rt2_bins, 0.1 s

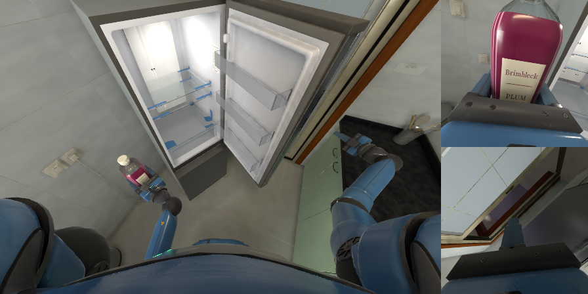R 638 -590 348, 91 35 -23, -38 42 -83, 0. L 392 373 319, 59 81 -2, 81 -59 -1, 73. Base. Head 2 53. Camera 107 1 914, 60 2 -80, 3 -100 0

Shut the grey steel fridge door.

0 131 145 125 131 132 140 254 128 128 128 128 128 128 66 128 128 128 128 128
